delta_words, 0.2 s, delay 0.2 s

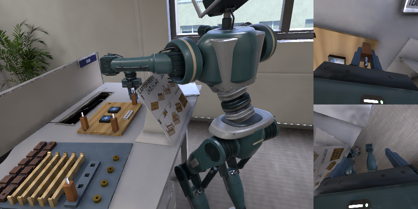R 249 395 1283, 0 100 0, 88 0 48, 110. L -187 537 1256, 0 100 -1, 97 0 -24, 25. Base. Camera 605, -4 43 90, 100 9 0

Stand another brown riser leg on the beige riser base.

R right 0 tipaway 0 L down 3 open 12 B500500500
